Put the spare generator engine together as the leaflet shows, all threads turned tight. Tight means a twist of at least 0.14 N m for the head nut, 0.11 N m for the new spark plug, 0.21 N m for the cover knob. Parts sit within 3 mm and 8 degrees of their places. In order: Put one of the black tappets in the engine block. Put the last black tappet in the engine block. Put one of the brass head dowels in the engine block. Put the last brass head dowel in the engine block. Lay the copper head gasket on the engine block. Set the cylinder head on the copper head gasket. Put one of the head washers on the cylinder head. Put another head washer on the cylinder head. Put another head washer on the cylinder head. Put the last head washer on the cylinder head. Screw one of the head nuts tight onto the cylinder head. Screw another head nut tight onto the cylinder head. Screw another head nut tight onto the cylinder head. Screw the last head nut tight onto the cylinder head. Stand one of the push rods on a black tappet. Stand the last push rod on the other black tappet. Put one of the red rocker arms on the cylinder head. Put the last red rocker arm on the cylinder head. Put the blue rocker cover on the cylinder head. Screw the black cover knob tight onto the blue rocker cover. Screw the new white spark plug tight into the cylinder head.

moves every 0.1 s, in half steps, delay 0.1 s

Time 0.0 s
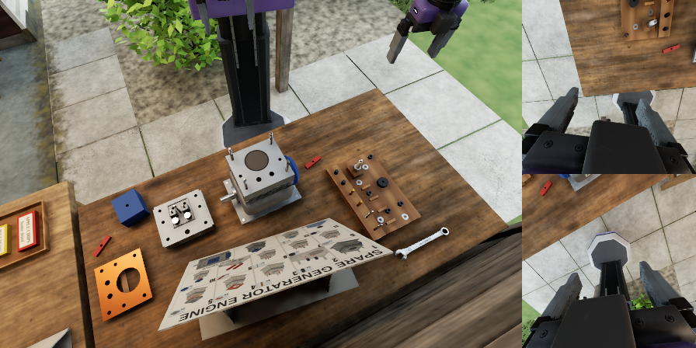C563 R479597404500600500401500487094e397532422 L590611388500600500401500487094e547519450

hold
L497502501
L487508502503502503500
L472518503510504508500e515504494
L450530504516508514500e529508491
L430538508523510519500e542512489
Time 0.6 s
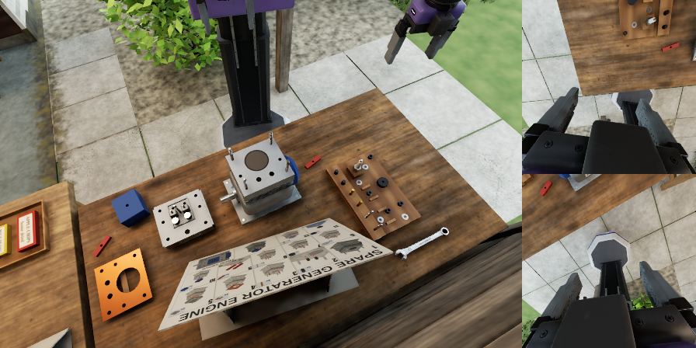C563 R479597404500600500401500487094e397532422 L588612389499600502401499488094e547519449

L411542512528514522500e551516486
L397538516535516522500e563520483
L388530519536520523500e572526482
L388514519535524521500e579532485
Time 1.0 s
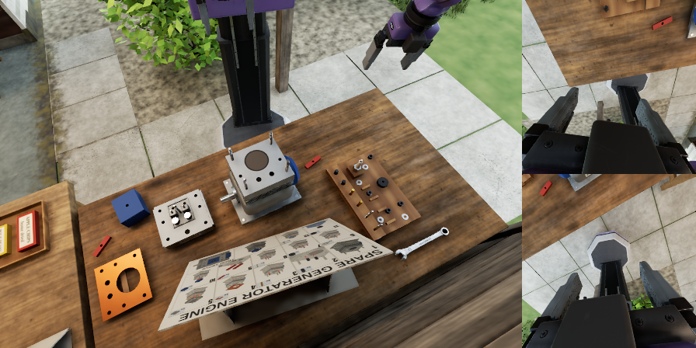C563 R479597404500600500401500487094e397532422 L575618390488598518401489494094e555521447

L397498516530526517500e584540489
L412478510524526510500e589546493
L432462500515524505500e592550498
L455444489504520499500e592554502
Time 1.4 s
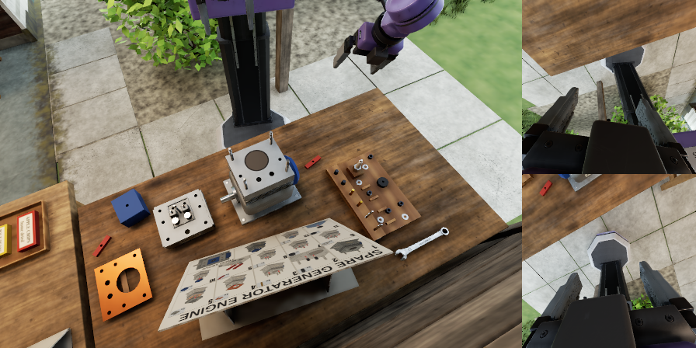C563 R479597404500600500401500487094e397532422 L557619393483591538402480505094e568527445

L480432478494514494500e590558508
L504422470484506490500e588560515
L529414464477498488500e582560520
L552410459471488486500e576560524
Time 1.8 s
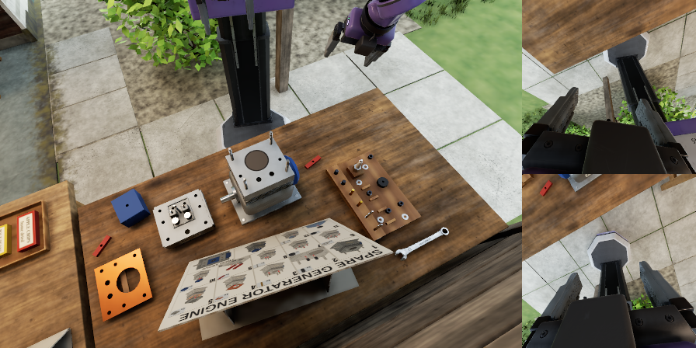C563 R479597404500600500401500487094e397532422 L552609390489591539403482515094e583536446

L571410461467480485500e568556530
L584414465465474484500e559552531
L590420472467470486500e552548535
L589428480468470487500e544542532
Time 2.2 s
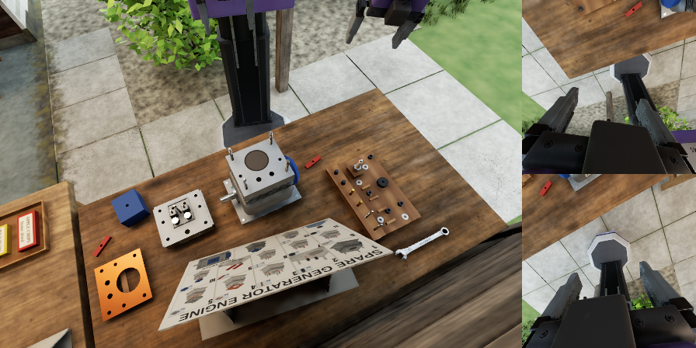C563 R479597404500600500401500487094e397532422 L562594384495598521401493508094e596546450

L582440488474470489500e535534529
L570454494480476491500e526526524
L549468498487482495500e517518518
L528482499492490497500e509510510
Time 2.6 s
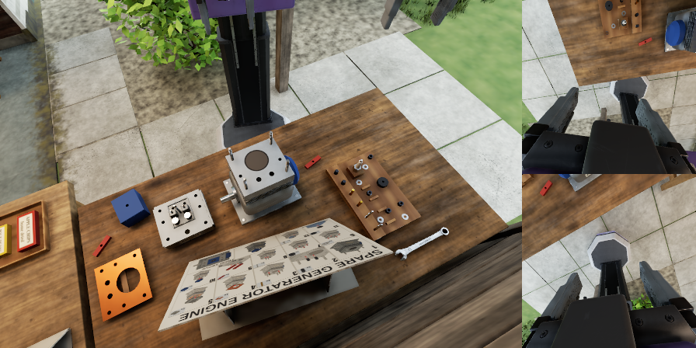C563 R479597404500600500401500487094e397532422 L576583381499600504400499492094e602552455

hold
hold
L500500500
hold
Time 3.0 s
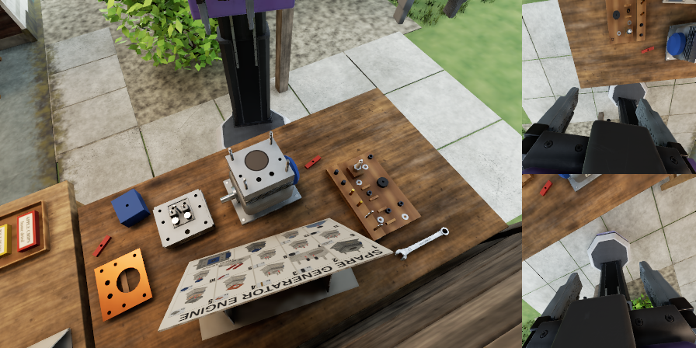C563 R479597404500600500401500487094e397532422 L580581381500600500401500487094e603554456

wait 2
R501500496499502497500
R505500487494504494500
R507500473489508490500
R512498460484512486500
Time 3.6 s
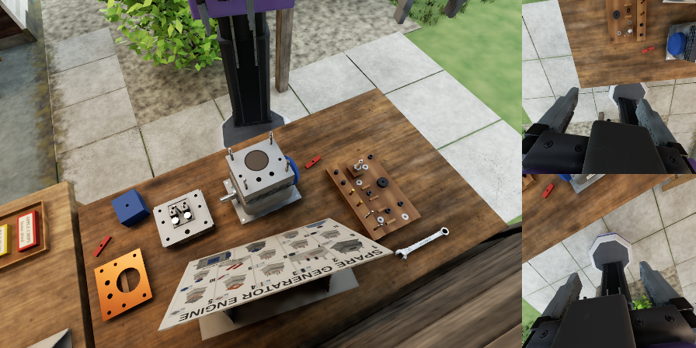C563 R479597403502600498401502488094e397532422 L580581381500600500401500487094e603553456

R516496446479516480500
R520492435476518473500
R523486426472522465500
R527478416470524458500
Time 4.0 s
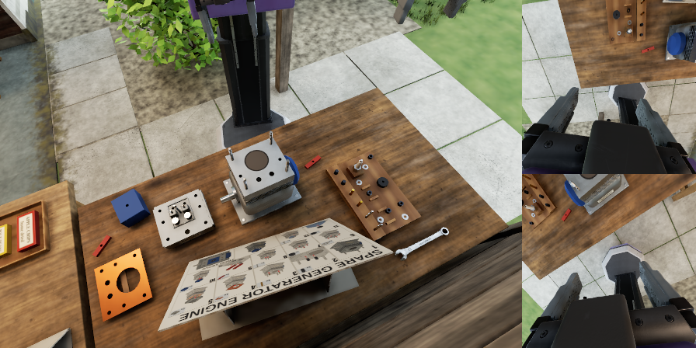C563 R482597393513598486401513496094e394533421 L580581381500600500401500487094e603553456

R529468410467528453500
R531456405466528444500
R531444405466528438500
R528430406469524430500
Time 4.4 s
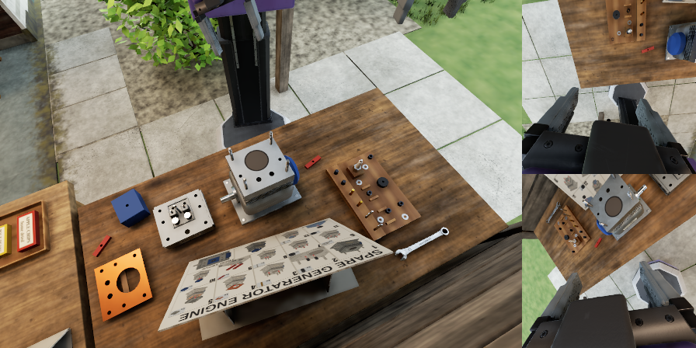C563 R487591378535586464409540507094e388537421 L580581381500600500401500487094e603553456

R525418415471520424500e446542509
R519408426473516419500e445544513
R513398443476508416500e444544517
R505392461481500413500e443548519
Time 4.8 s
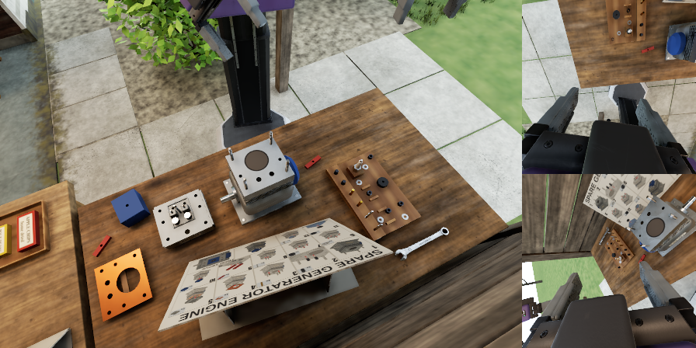C563 R491578364561557446435576507094e379544423 L580581381500600500401500487094e603554456

R496392486485488414500e442552522
R486398510488478418500e440558526
R479408537492466423500e443560529
R473418560495456435500e447560531
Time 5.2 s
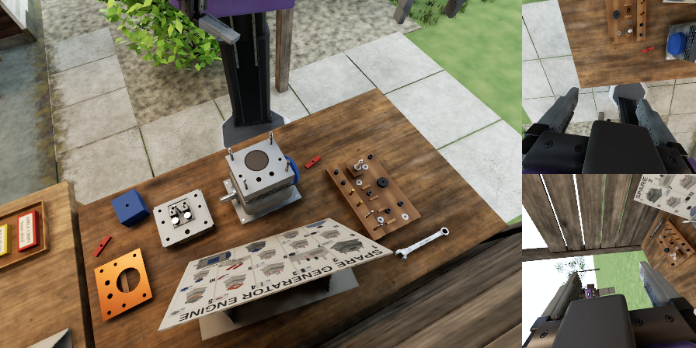C563 R490560361583517447478598496094e370552426 L580581381500600500401500487094e603554456

R473424584492444449500e455548531
R475428604487436464500e468536527
R475440616482430479500e478524522
R469462622479428495500e483518519
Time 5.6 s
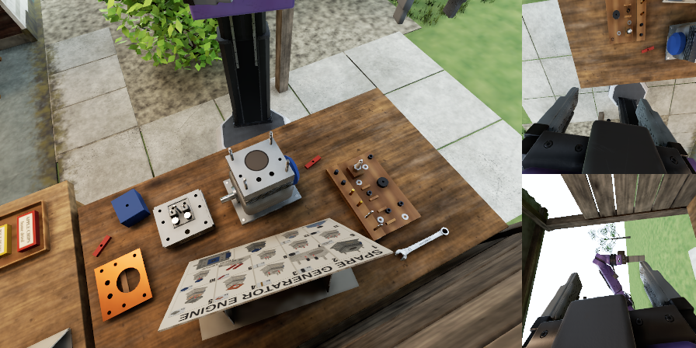C563 R486547375596488476510599489094e362560431 L580581381500600500401500487094e603553456

R460494622479430512500e485514520
R448526615480434527500e485514520
R435558603481440542500e487510521
R425582584483448556500e487512519
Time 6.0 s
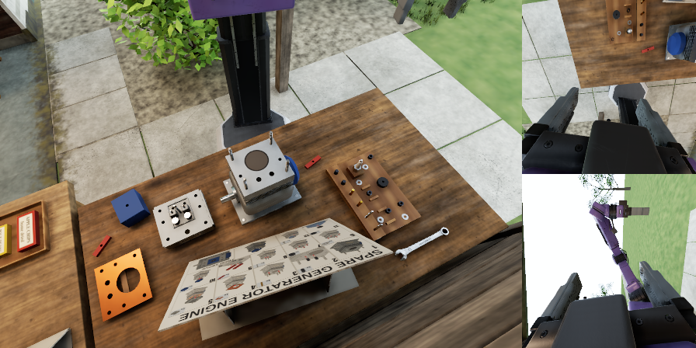C563 R479546395599494516509598482094e359563435 L580581381500600500401500487094e603554456

R413602563484456566500e488512517
R402614538485468575500e488514515
R391618516485478580500e488514515
R381618495484490583500e491512514
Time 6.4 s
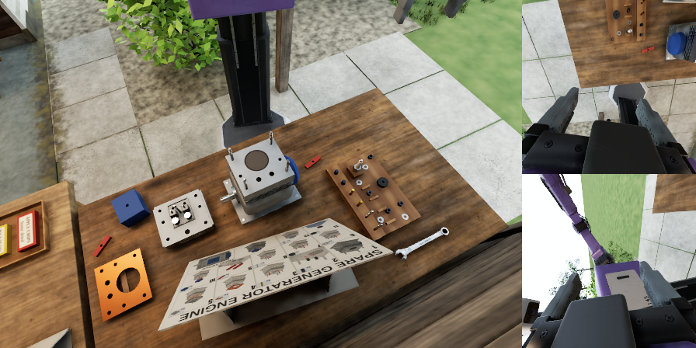C563 R464563405587532537478593472094e356566439 L580581381500600500401500487094e603554456

R374610478484500583500e491512514
R368598465482508583500
R365586456481514580500
R363572449480520576500
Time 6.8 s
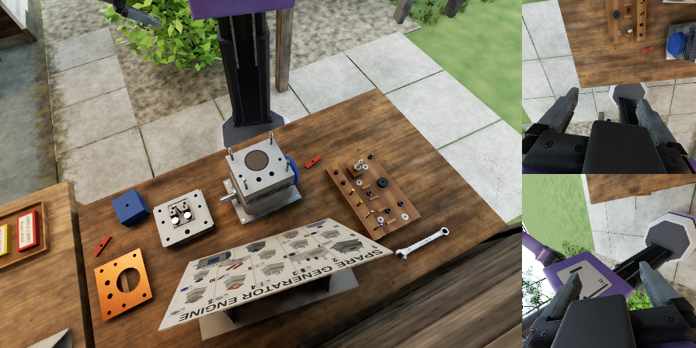C563 R443581402563571533438571466094e354568442 L580581381500600500401500487094e603553456

R366558446480524571500
R371544445480526565500e495510509
R378530448480526559500e496512507
R389520454480526552500
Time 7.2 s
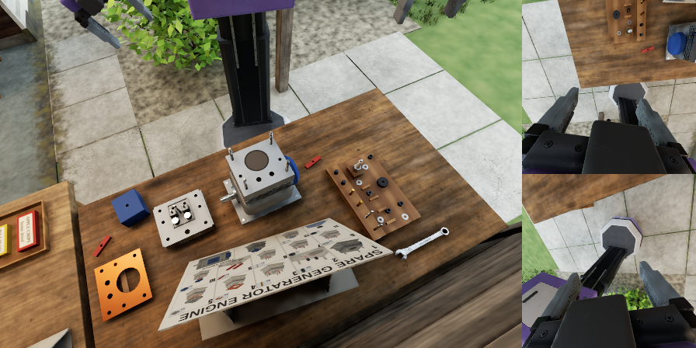C563 R421591394533593517412537470094e353569444 L580581381500600500401500487094e603554456

R402512460483524545500
R414506466484522539500
R429500472487518532500
R445498477488514523500
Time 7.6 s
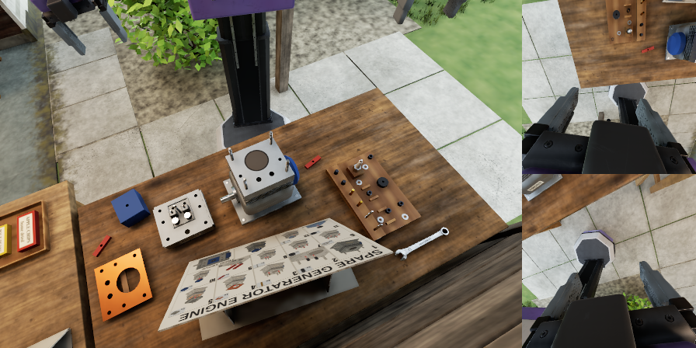C563 R405593387510599505402511481094e352571446 L580581381500600500401500487094e603554456

R461498484492510516500
R476498490494506511500
hold
hold
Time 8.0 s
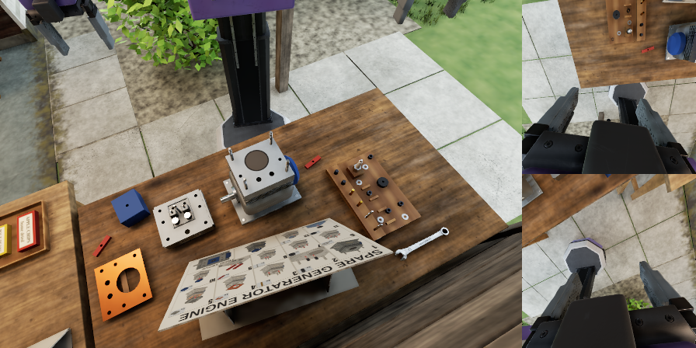C563 R398593384501600500401501487094e352571446 L580581381500600500401500487094e603554456

R500500500
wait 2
B501500499
B508500495
B521500488
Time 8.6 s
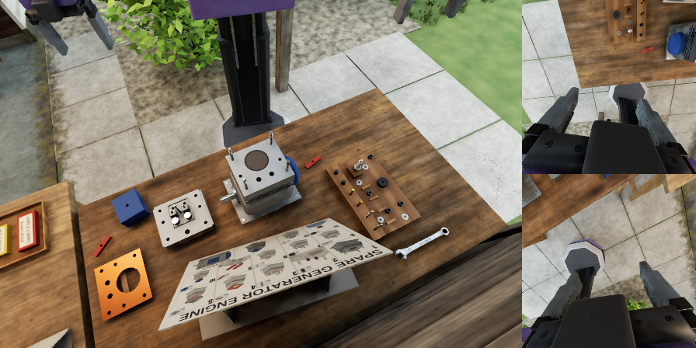C563 R398593384500600500401500487094e352571446 L580581381500600500401500487094e603554456

B535499480
R499504489 L498504487 B546499473
B555498468
L496502492 B562498464
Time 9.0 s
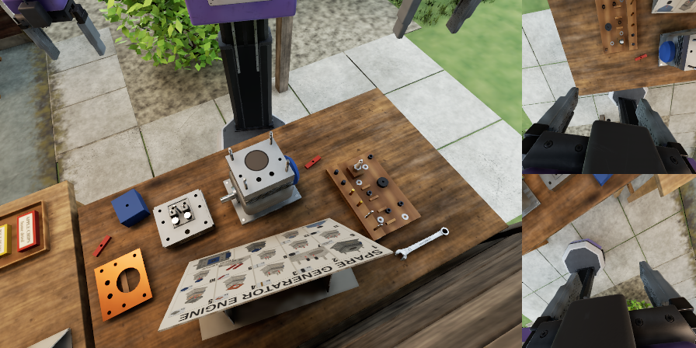C563 R394593377500600500400500492094e351571441 L576580364500600500400500492094e602554438

B566498461
R497500501 B568498461
B566498461
B561498464
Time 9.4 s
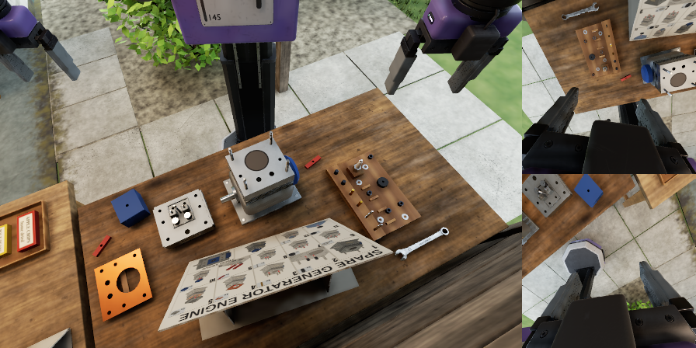C563 R384593360500600500400500503094e348571428 L563580328500600500400500503094e598554398

B554498469
B544499474
B532499481
R504498506 L503496510 B519499490
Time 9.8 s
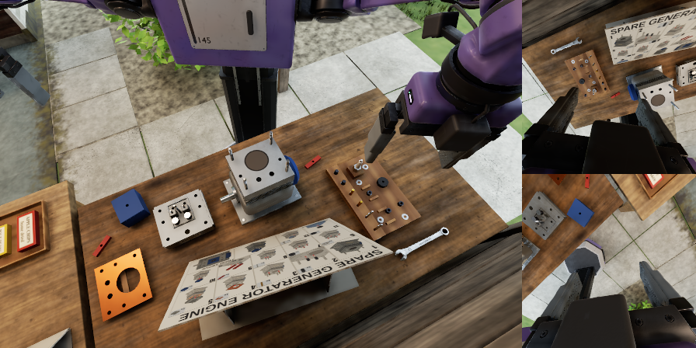C563 R373593346500600500401500512094e345572418 L549581297500600501401500512094e590553365

L505496510 B507500498
B501500511
R502496507 B499500525
R501498503 B500500540
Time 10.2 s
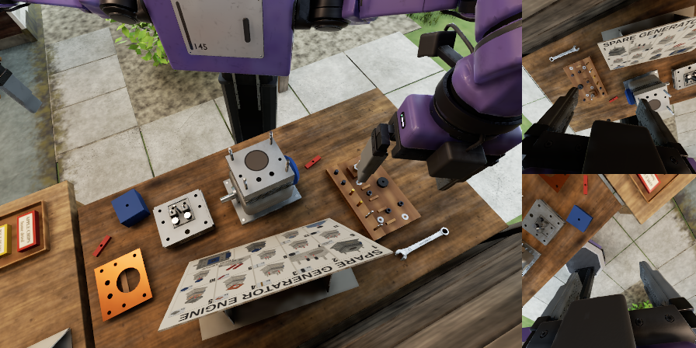C563 R372593343500600500401500513094e344571415 L547581292500600501401500513094e589554359

R502500494 L503502497 B500500552
L505502498500498500500 B500500563
B500500571
R503498503 L505500504 B500500576
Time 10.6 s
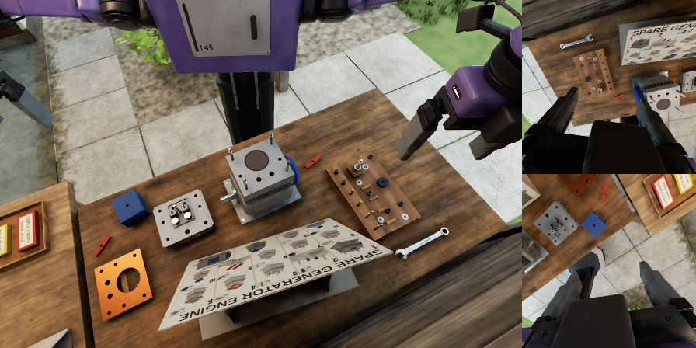C563 R385593328500600500400500499094e347571396 L565581303500600501400500499094e598554375

R503498503 B500500578
B500500578
B500500574
B500500567
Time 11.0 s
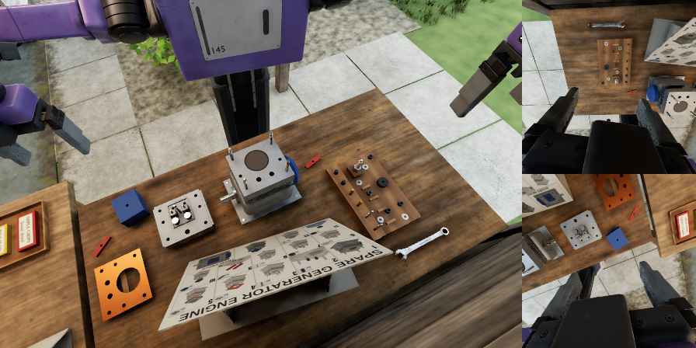C563 R409593311500600500403500477094e357571368 L591581325500600500403500477094e606554403

B500500558
L497498501 B500500546
R496500501 B500500533
R496500501 L496498499 B500500518
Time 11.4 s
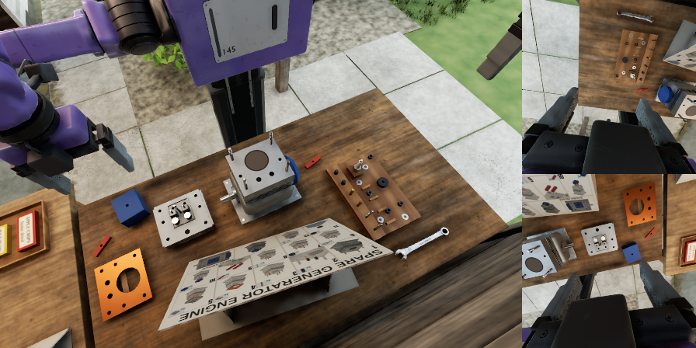C563 R431593300500600500408500461094e369571348 L607581346500600500408500460094e609554425

L495498496
R496500501
L497500497
hold
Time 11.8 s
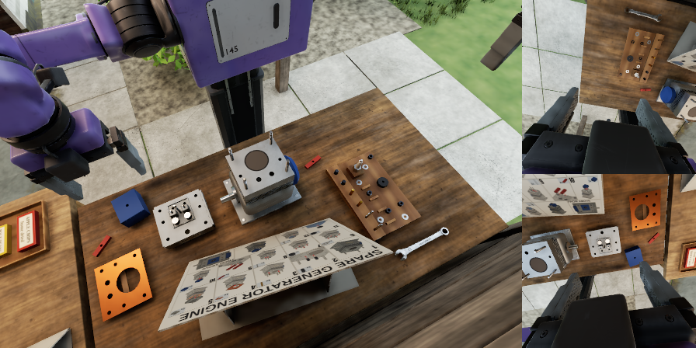C563 R434593299500600500409500458094e372571344 L609580350500600500409500458094e608553429

hold
hold
R500500500
hold
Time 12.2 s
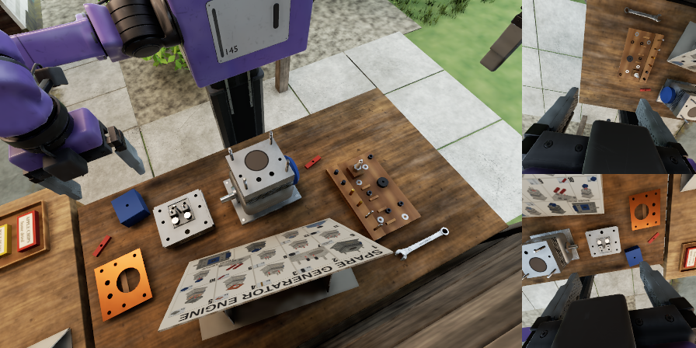C563 R434593299500600500409500458094e372571345 L609581349500600500409500458094e608553428

hold
L484514499
L465534497
L441564493
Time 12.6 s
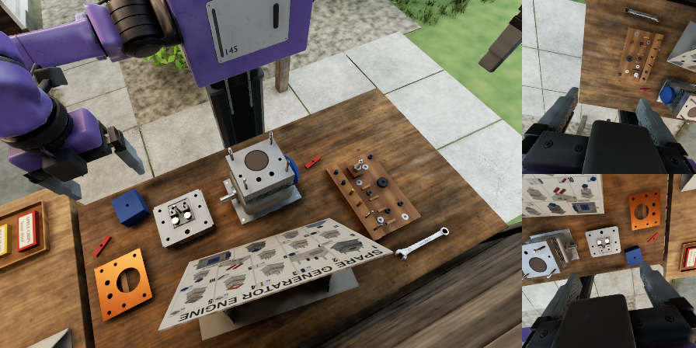C563 R434593299500600500409500458094e372571345 L608582349500600500409500458094e608554429

L429586491
L419604489e514536496
L419612489e512538489
L418614491e512540485
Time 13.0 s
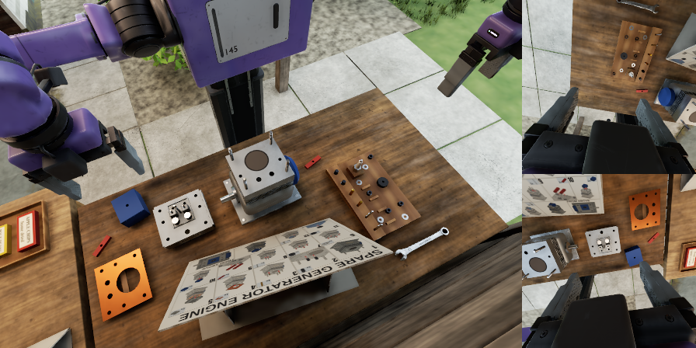C563 R434593299500600500409500458094e372571345 L596596348500600501409501458094e610557429

L420616492499500502460
L420616492499502502460
L421618490499502502460
L421618490498500499463
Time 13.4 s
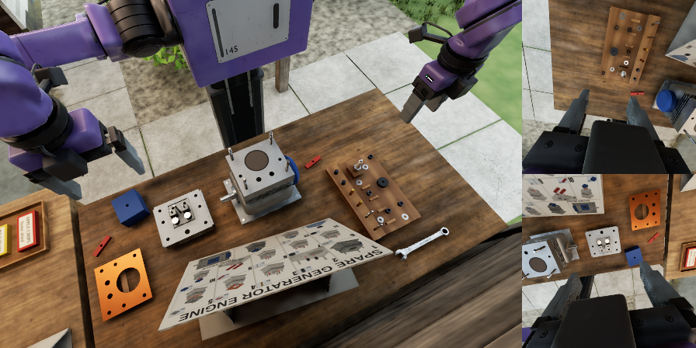C563 R434593299500600500409500458094e372571345 L582616346500600501409500458054e612563425

L423620491498500499500e497536453
L425620491
L427622492
L429622491e485542438
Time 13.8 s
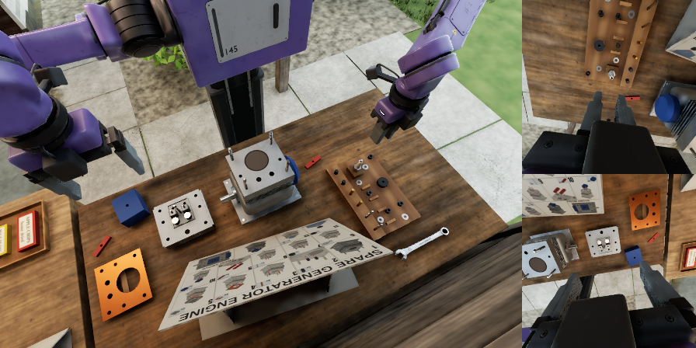C563 R434593299500600500409500458094e372571345 L569636345501600500409501458024e611568418

L433622492e485550440
L439622492
L448618493
L464600494
